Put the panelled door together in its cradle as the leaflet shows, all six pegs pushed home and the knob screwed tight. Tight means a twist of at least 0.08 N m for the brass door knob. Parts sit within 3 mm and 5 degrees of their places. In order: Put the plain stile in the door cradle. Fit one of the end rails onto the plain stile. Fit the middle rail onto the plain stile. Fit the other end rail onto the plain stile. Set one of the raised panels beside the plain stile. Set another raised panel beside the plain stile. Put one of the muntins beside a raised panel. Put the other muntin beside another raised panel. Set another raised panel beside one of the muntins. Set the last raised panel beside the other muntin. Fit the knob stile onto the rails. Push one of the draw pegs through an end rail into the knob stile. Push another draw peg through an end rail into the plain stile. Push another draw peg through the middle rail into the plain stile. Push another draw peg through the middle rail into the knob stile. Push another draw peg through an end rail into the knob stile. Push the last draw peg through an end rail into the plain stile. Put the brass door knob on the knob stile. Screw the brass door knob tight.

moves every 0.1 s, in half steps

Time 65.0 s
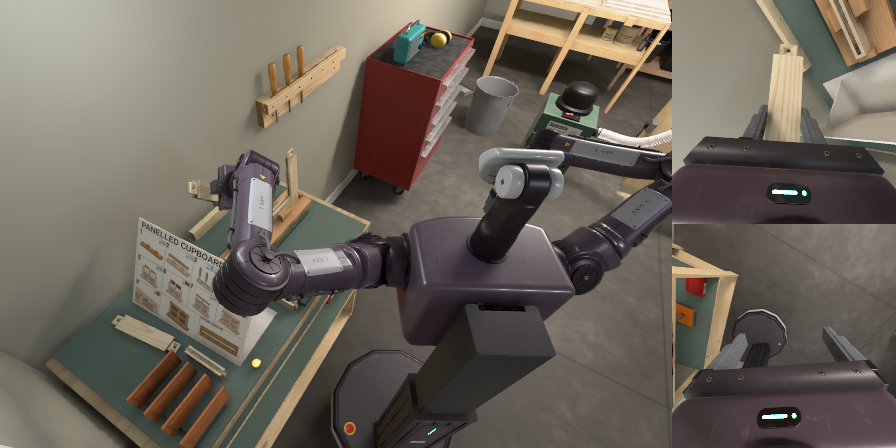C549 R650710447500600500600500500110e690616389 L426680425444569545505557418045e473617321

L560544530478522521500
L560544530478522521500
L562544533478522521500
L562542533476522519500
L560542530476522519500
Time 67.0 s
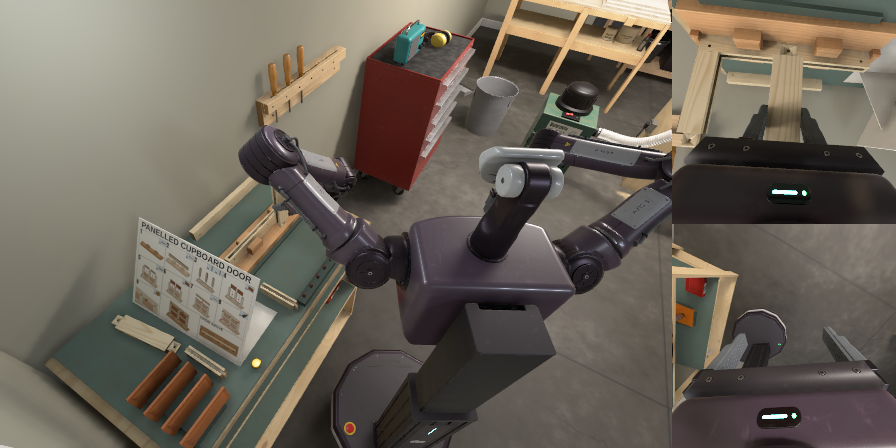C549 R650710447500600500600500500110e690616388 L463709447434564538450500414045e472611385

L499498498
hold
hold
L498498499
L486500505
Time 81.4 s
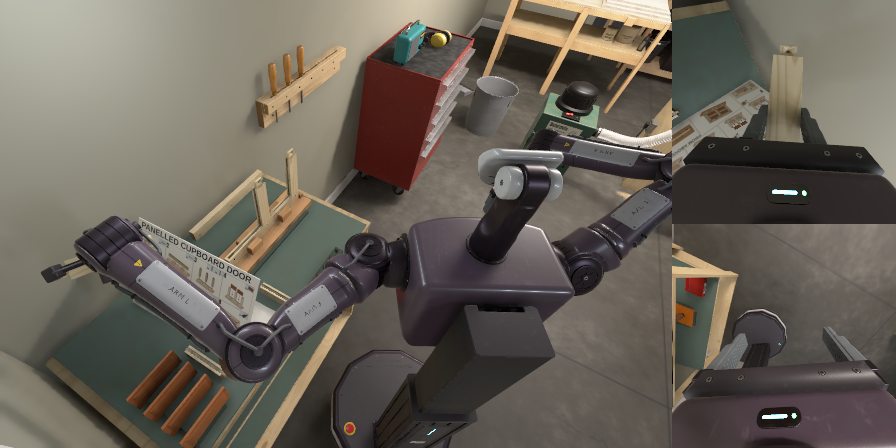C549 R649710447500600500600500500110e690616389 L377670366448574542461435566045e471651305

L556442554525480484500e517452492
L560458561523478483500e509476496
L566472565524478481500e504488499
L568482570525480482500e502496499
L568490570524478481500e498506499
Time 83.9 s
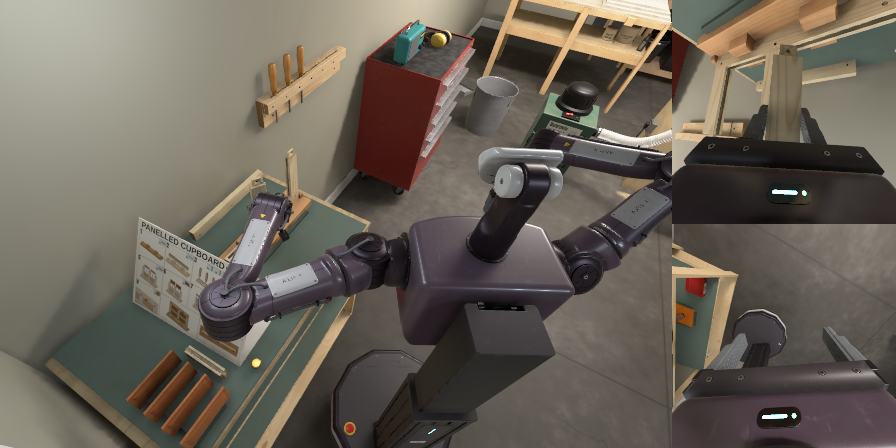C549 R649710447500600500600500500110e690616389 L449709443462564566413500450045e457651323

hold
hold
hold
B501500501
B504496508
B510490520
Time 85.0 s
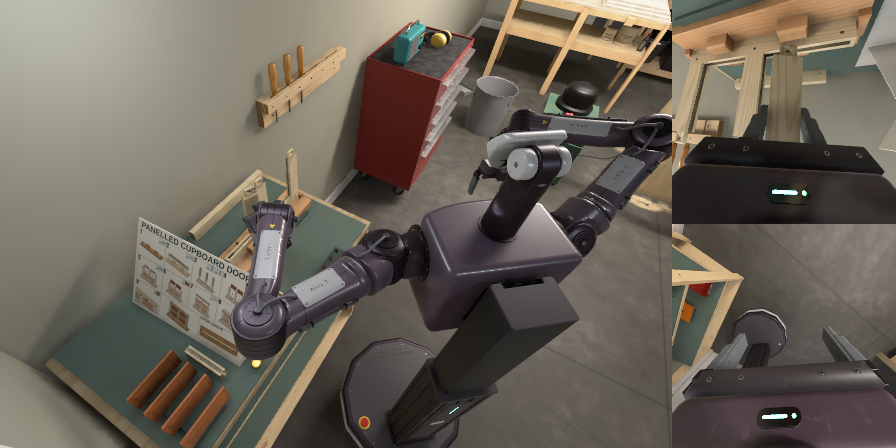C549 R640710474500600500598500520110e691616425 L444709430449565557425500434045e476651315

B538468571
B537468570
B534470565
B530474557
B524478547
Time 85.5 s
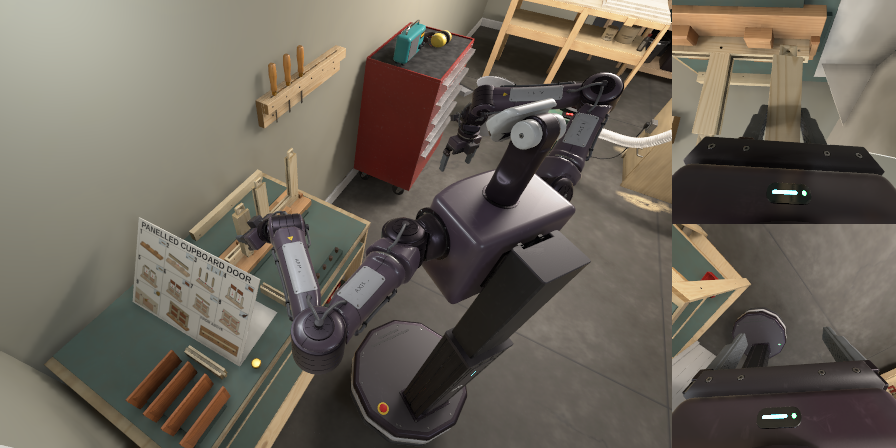C549 R619710506500600500590500544110e681616471 L441709413436565542444500417045e501651309

B517483535
B510490521
hold
hold
hold
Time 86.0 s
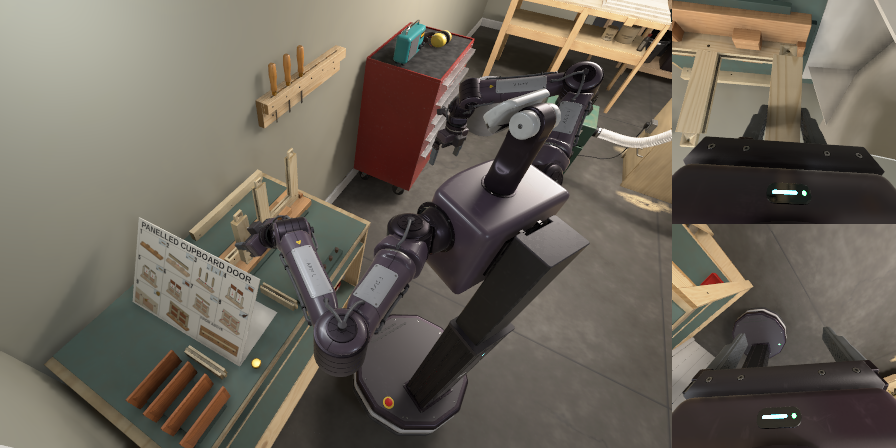C549 R612710513500600500586500550110e677616482 L441709408434564538450500413045e509651309

hold
hold
hold
hold
hold
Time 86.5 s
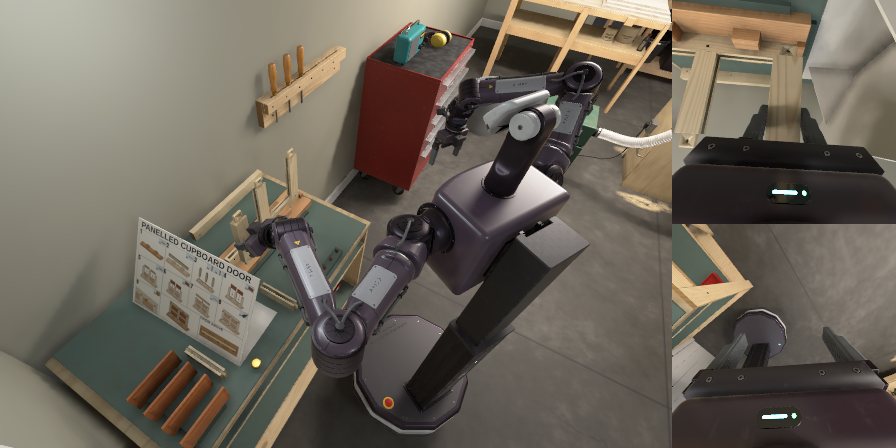C549 R612710513500600500586500550110e677616482 L441709408434565538450500413045e508651309

hold
hold
hold
L503498503
hold
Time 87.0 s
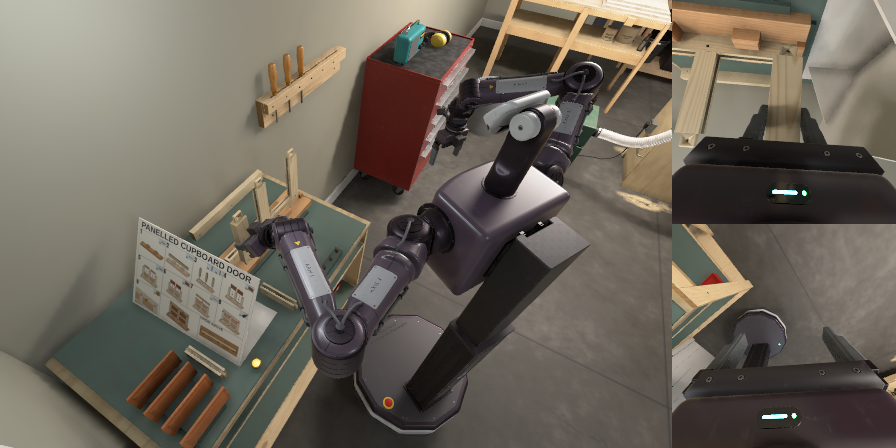C549 R612710512500600500586500550110e677616482 L441709408434565538450500413045e508651309

hold
hold
hold
L502496499499502502500
hold
hold
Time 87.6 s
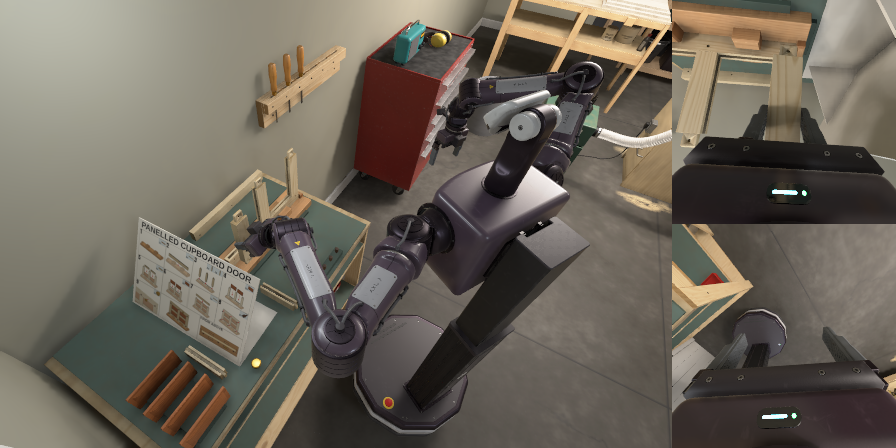C549 R612710512500600500586500550110e677616482 L441709408434564538450500414045e508651309

L490502506
L477504515
L463506523
L453508529
L451510530
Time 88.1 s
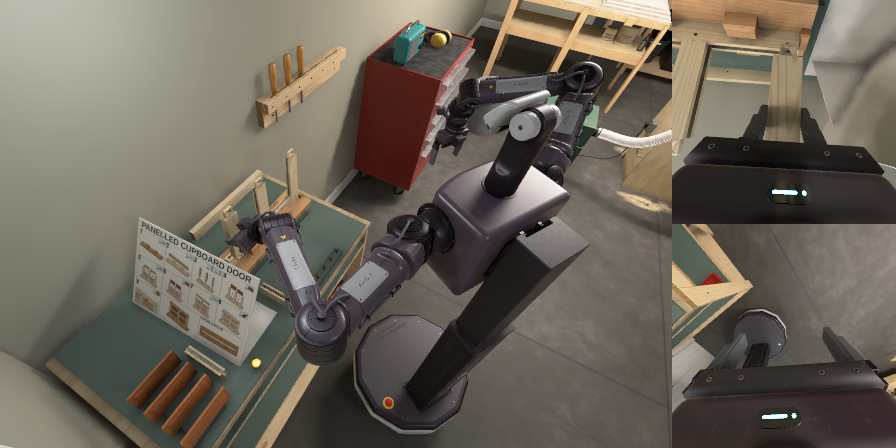C549 R612710513500600500586500550110e677616483 L431711414434564538450499414045e501652314

L455510528
L466512520
L478516513
L492518506
L499520502
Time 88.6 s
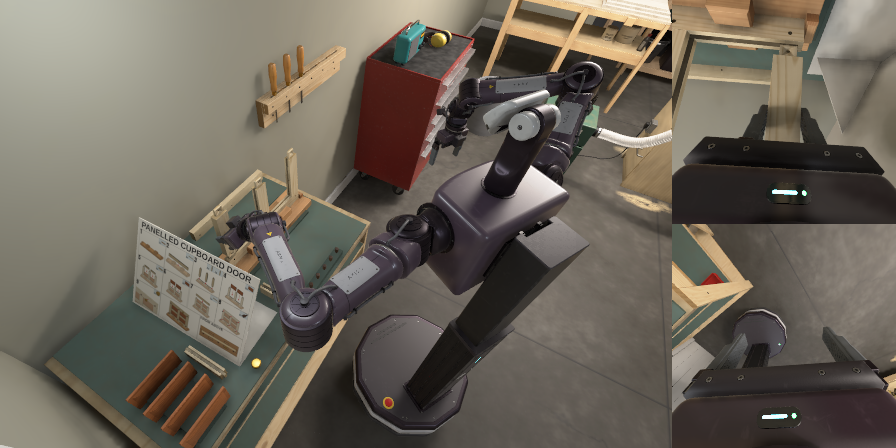C549 R612710512500600500586500550110e677616482 L424716418434564538450500414045e494653321

L502522499
L502524499
L502522499
L504518499
L504510499
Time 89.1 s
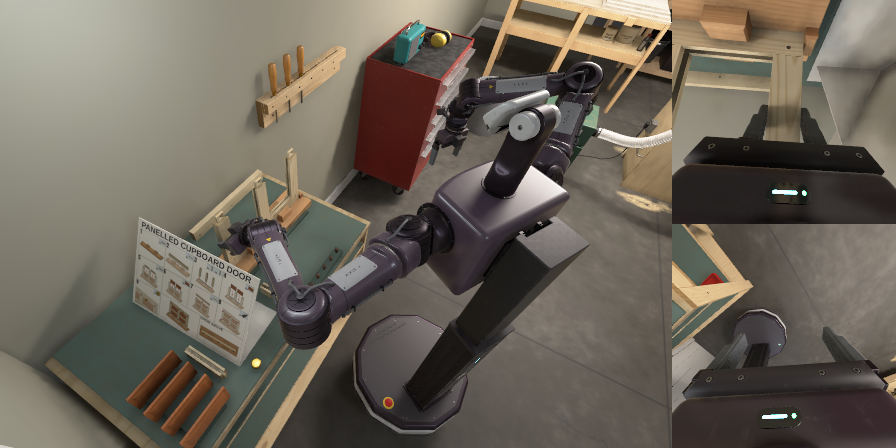C549 R612710512500600500586500550110e677616482 L423723418434564538450500414045e493653322

L504502499
hold
L502502499
L502502499500502500500
hold
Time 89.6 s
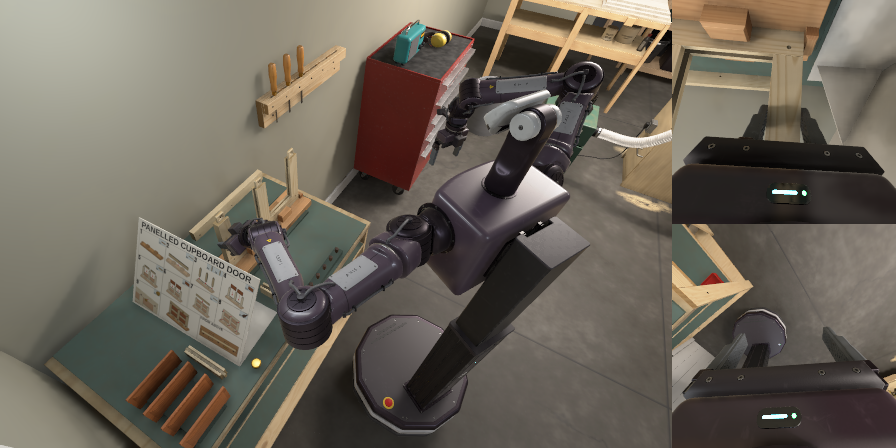C549 R612710512500600500586500550110e677616482 L424723418433564539449500414045e493653322

hold
L502502499498500499514
hold
hold
hold
hold
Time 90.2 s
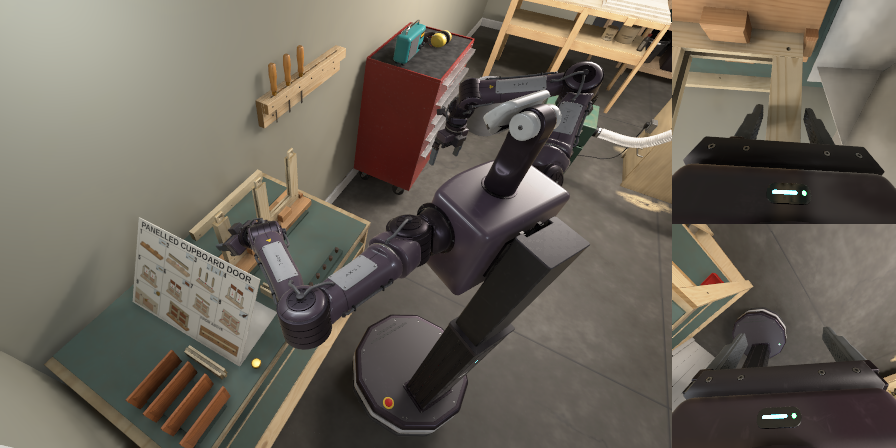C549 R612710513500600500586500550110e677616482 L424723418434564539449499414059e493653322

hold
hold
hold
L514488493
L524476488500500500497
L532462481
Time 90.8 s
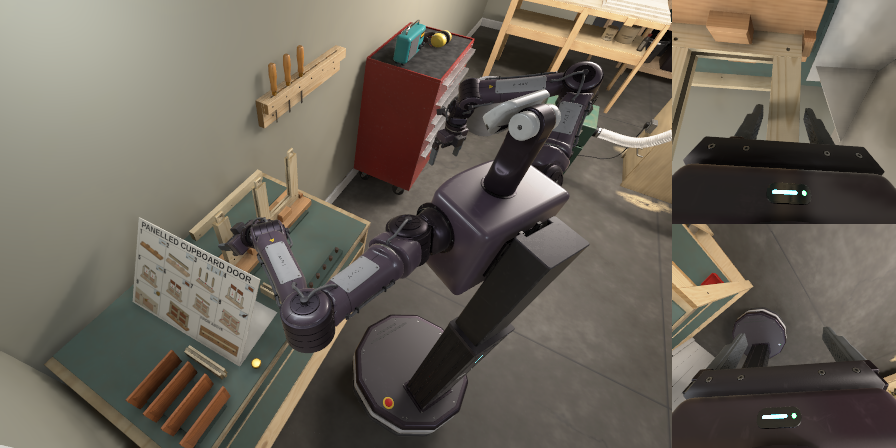C549 R612710513500600500586500550110e677616482 L427720417434564539449499414059e495652320

L537448479496502501500e525498476
L531434483487506501500e512506487
L520420489479510501496
L507410487471514499500
L503410480469516498497
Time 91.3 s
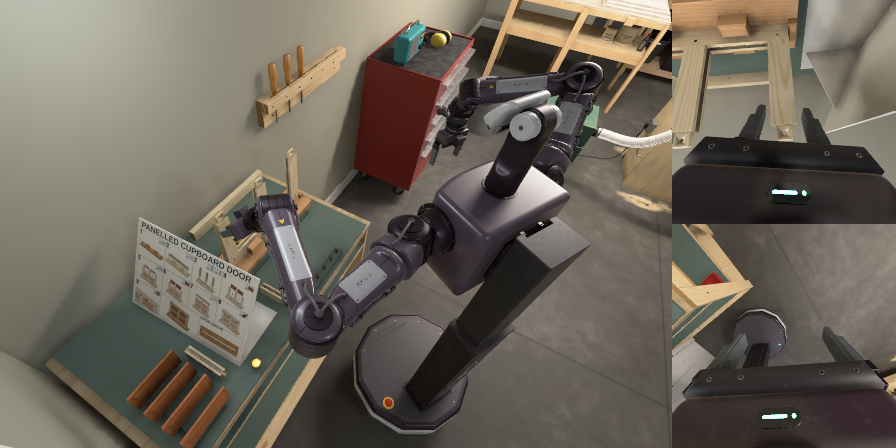C549 R612710513500600500587500550110e677616482 L432699412437570533441485420049e498653317

L501418459468518498500
L500430438468518498497e497490505
L499448419470518496500e518468488
L498466404470518496497e538454473
L497480396470520496500e554440469
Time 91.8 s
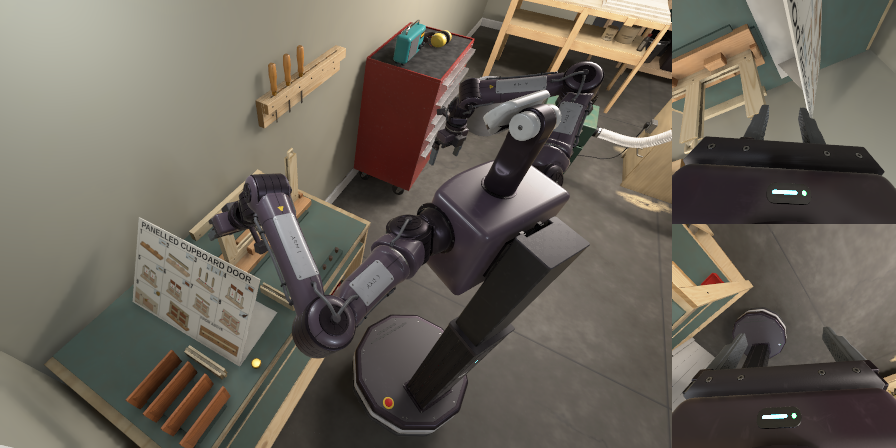C549 R612710512500600500586500550110e677616482 L431685392444580521428466440043e502647314

L497488396470522494497e563426473
L497494396470522494500e564420484
L497496396472522495500e562424494
L497500396473522493500e550442499
L497502394473522493495
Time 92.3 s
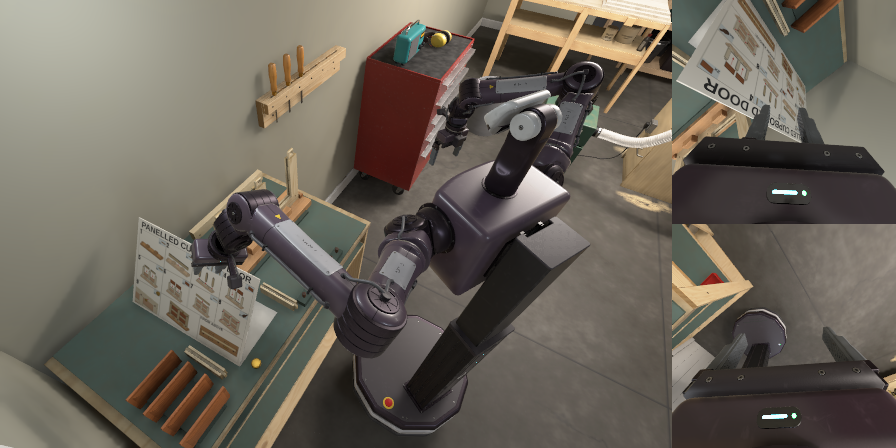C549 R612710513500600500586500550110e677616483 L430685363453588509415458467035e519628310

L497508394473522491500
L497512394473522491500
L497520396474524489500
L498526398476524489500
L499536402476524489500
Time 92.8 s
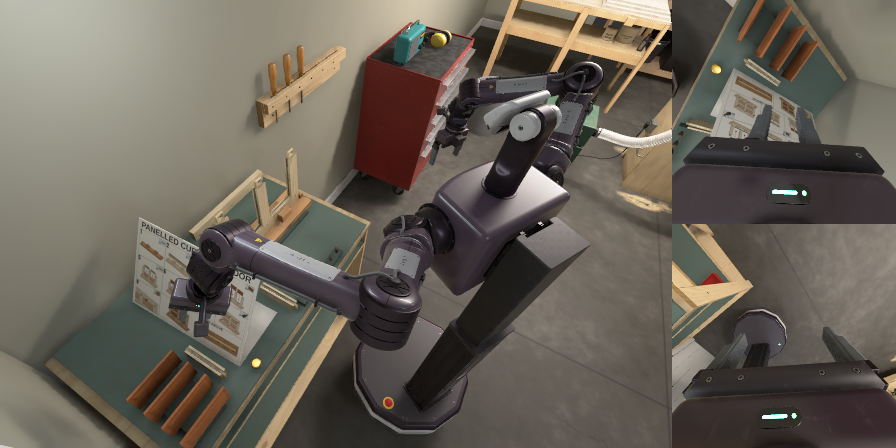C549 R612710512500600500586500550110e677616483 L428691334463593498407462497035e524622311

L500544407476524488497
L500554413477524486500
L501562418477524486500
L500568423479526486500
L500572430479526486500
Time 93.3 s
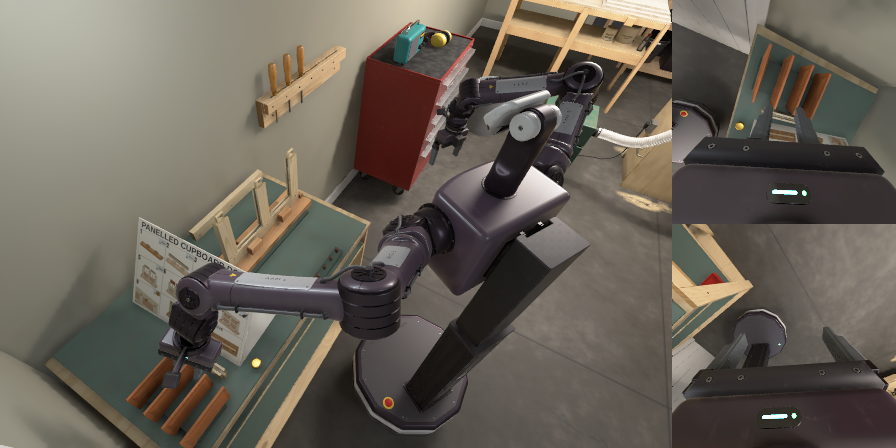C549 R612710512500600500586500550110e677616483 L427708311474595485406479527032e518621314

L501578432479524484500
L502578436481524485500
L501572440483524485500
L502560447485520486500
L503540466490512491500
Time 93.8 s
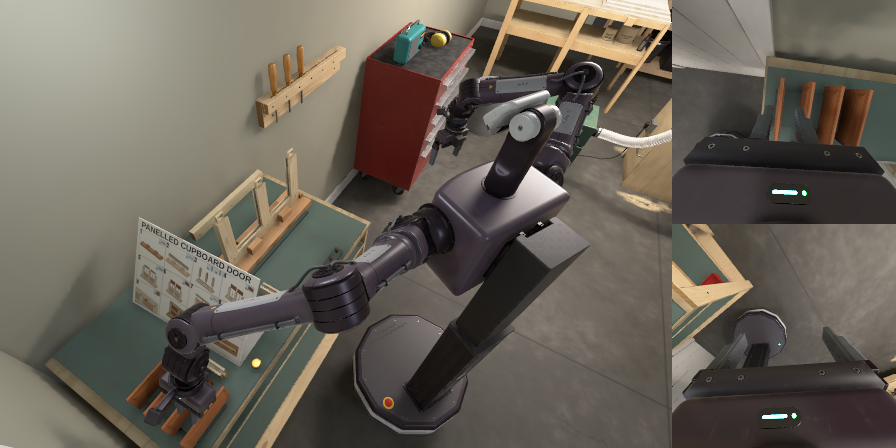C549 R612710512500600500586500550110e677616483 L427728295484595475412498548032e506627318

L503520482495508497500
L503506490
hold
hold
hold
hold
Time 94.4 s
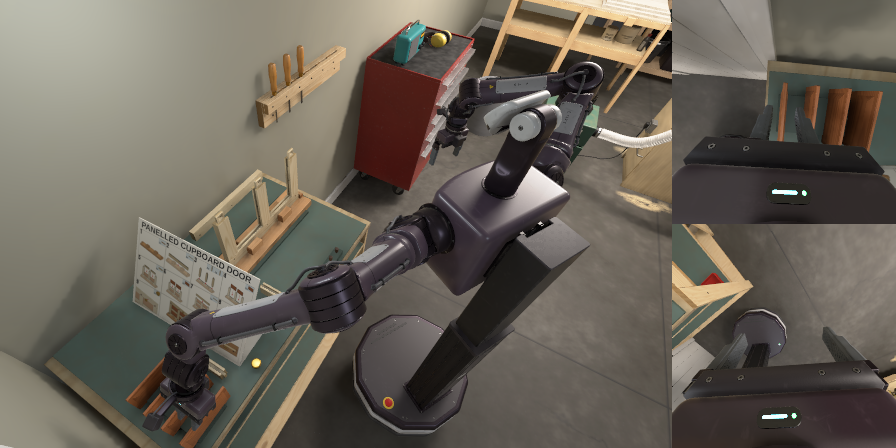C549 R612710512500600500586500550110e677616483 L427729293484595474414500550032e505628319

hold
L502516501
L502534501
L502544501498500499500
L502546501
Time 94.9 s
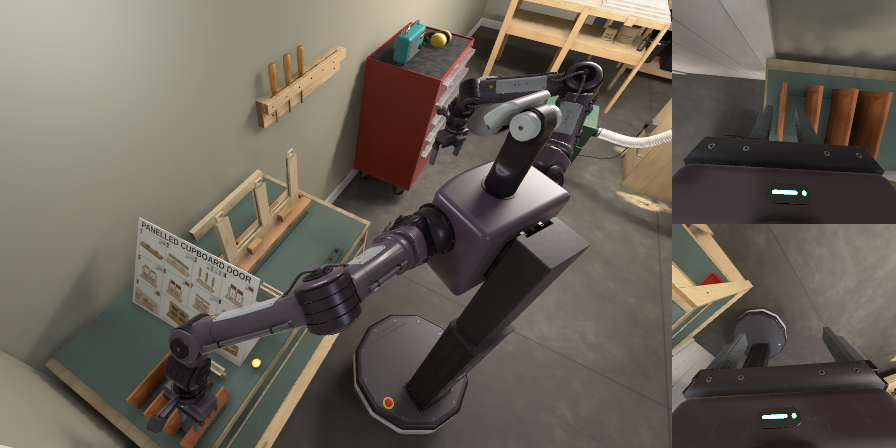C549 R612710512500600500586500550110e677616483 L427736293485595473413500550032e502631319

L502542501500500500500
L502536499
L504532499
L504526499
L502518499
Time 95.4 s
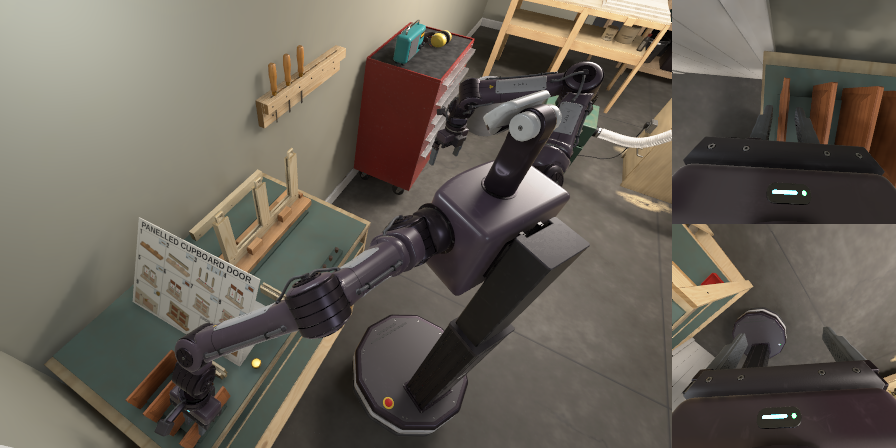C549 R612710512500600500586500550110e677616483 L427746293485595473413500550032e499637320

L502508501
L502502501
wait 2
L502498499500500500468
hold
L504498499
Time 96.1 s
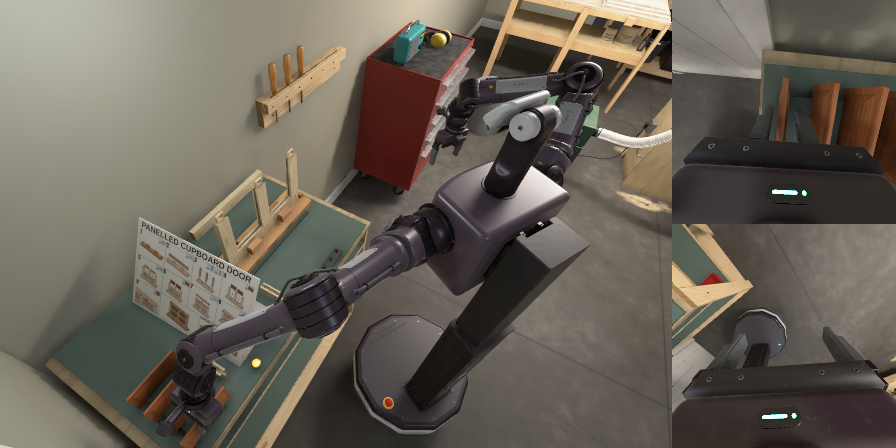C549 R612710512500600500586500550110e677616483 L427748294485595473413500550032e498637320

hold
hold
hold
hold
hold
L502484499
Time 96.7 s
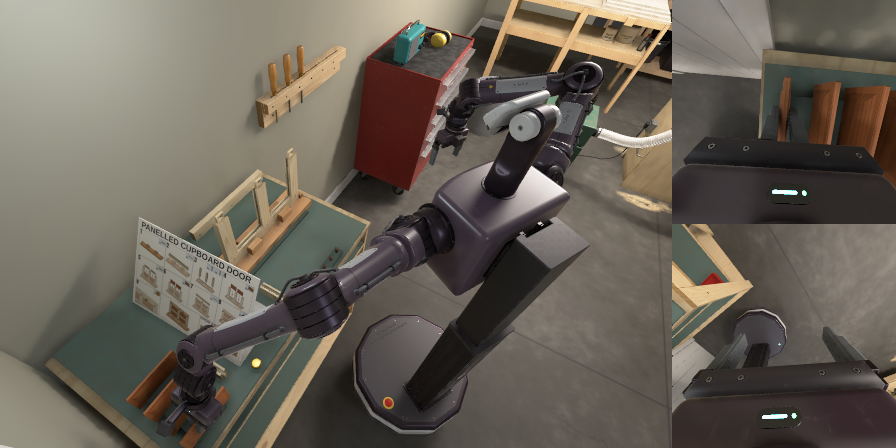C549 R612710512500600500586500550110e677616483 L427748294485595473413500550013e498637320

L502470501
L503458503501504498500
L504448507501510496500
L503442513502520494500
L503440519502528492500
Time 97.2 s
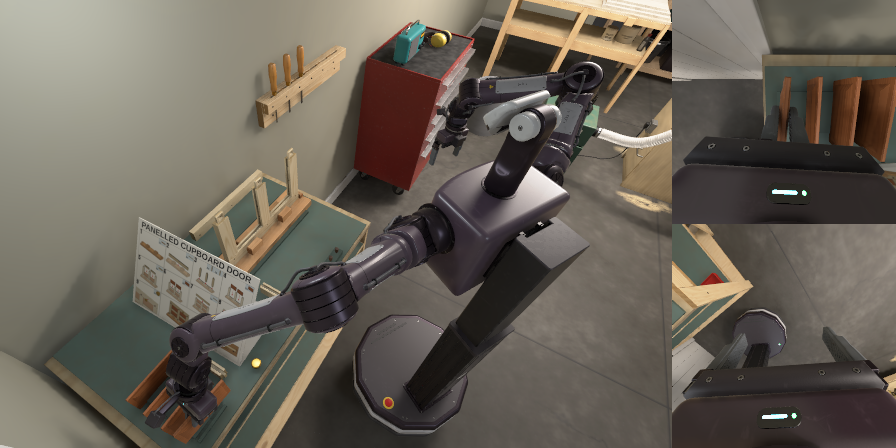C549 R612710512500600500586500550110e677616483 L427735296485596475420503560013e502631320

L504440524504534491500e514472504
L504440524504536491500
L504440524504536491500
L504440524503536490500
L504442526503536490500
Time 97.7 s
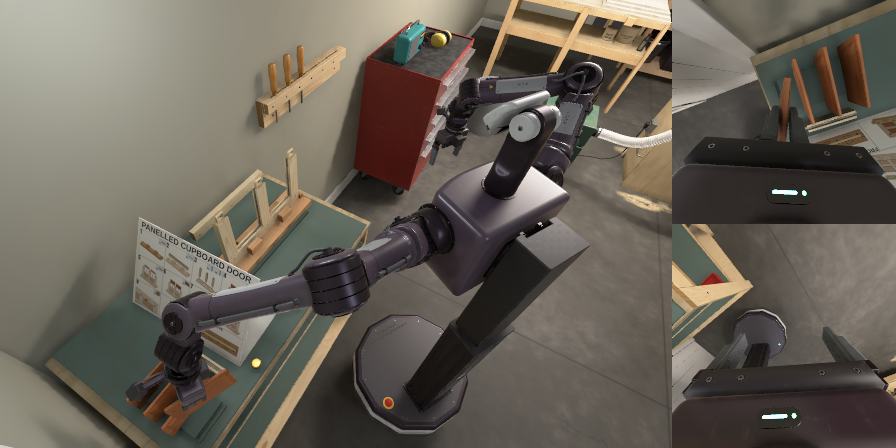C549 R612710512500600500586500550110e677616482 L427719303487598483445507583013e506621322

L504442526504536493500
L504440524506536493500
L506440524506536493500
L506440524504536493500
L505440526503538495500
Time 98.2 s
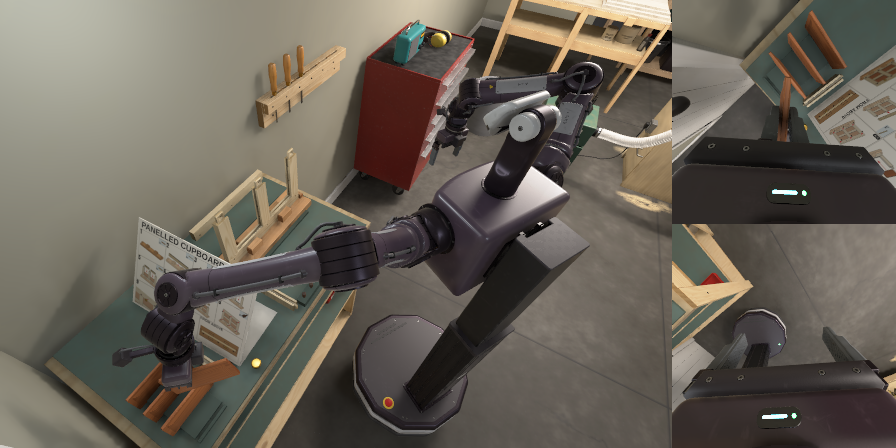C549 R612710512500600500586500550110e677616482 L428703310489599491478506597013e509612328

L505442528505536495500
L504444532505536495500
L504444532505538497500
L505444535505538497500
L507448537505536497500
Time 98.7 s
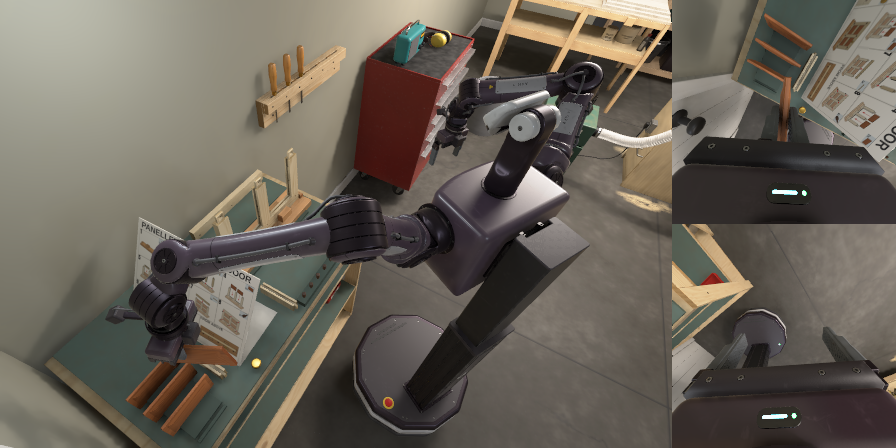C549 R612710512500600500586500550110e677616482 L428688319491600499515502599013e512604335

L506452541505536497500
L507456545507536498500e503488513
L505460551506538500500e501496502
L507466553506538500500e499498502
L506472555506536500500e497500503
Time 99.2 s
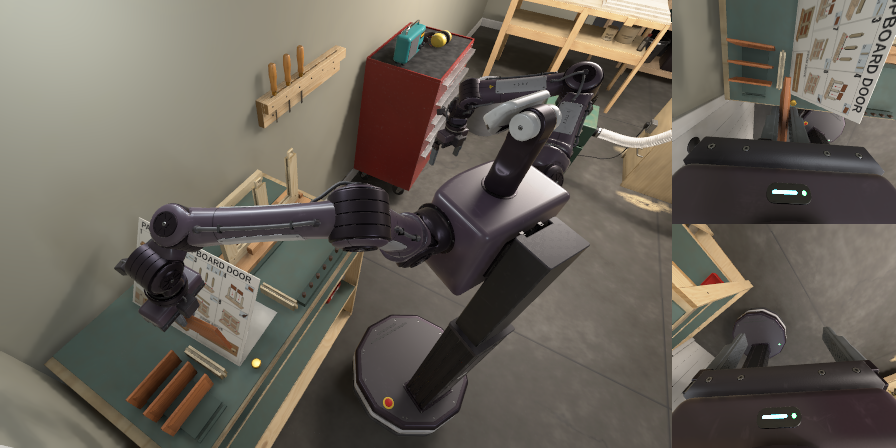C549 R612710512500600500586500550110e677616482 L429677333493599507549497587013e514601338

L505476559506536502500e496502501
L506482562506538502500e494506498
L508486562508538502500e491508496
L508490562508536502500e489510495
L508494562508536502500e488510497
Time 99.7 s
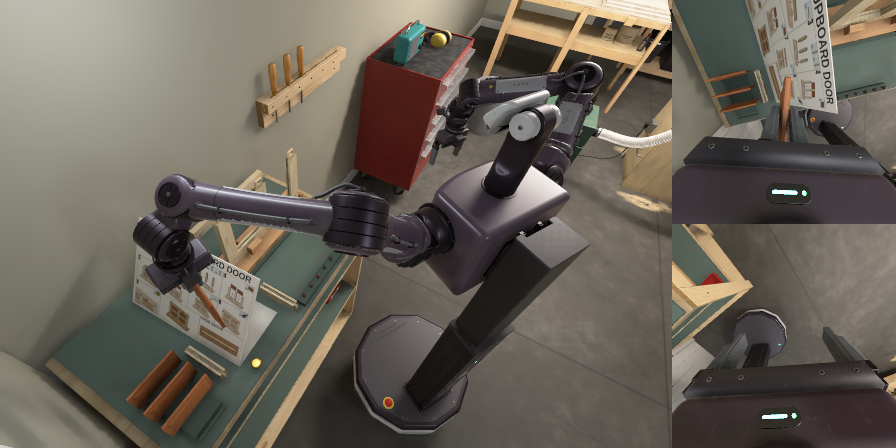C549 R612710512500600500586500550110e677616482 L430674351495599516576493564013e513602336

L506498564507536504500e486510498
L506496564507536504500e488508499
L508496564507536506500e491504504
L508498564507536506500e491504504
L508496564509536506500e483512502
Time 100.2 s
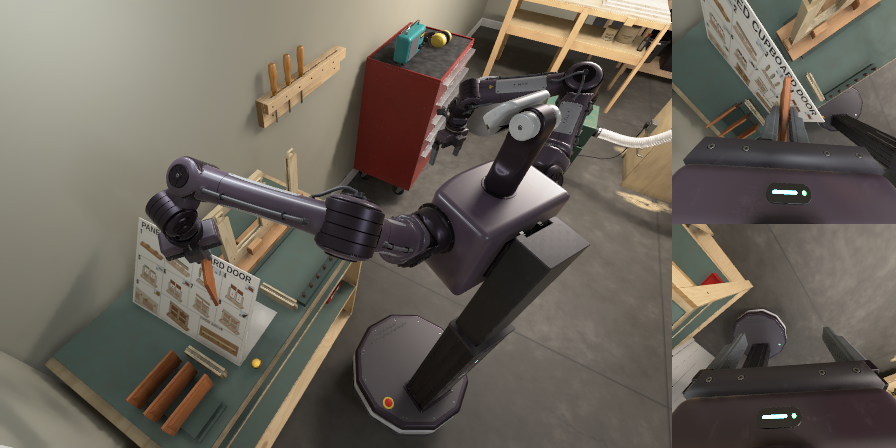C549 R612710513500600500586500550110e677616482 L431674369498597523594494534013e510604336

L506496562509536506500e483512502
L506498562509536506500
L507496558508534508500
L508496550506528508500
L506496533505518505500
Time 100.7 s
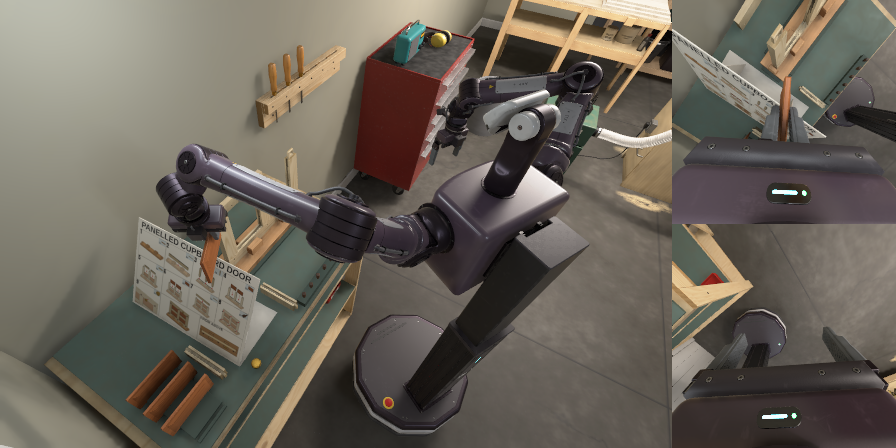C549 R612710513500600500586500550110e677616482 L432674385500595530600499503013e507606337

L506496518503510503500
L504498507
L504498501500502500500
hold
hold
B500500499
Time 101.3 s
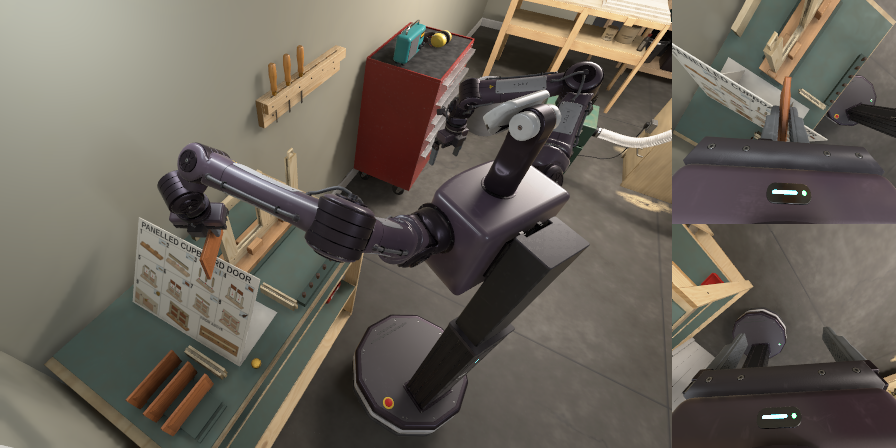C549 R612710512500600500586500550110e677616482 L432674386500595531600500500013e507606337

B497503492
B493507480
B489512465
B485517452
B481521442
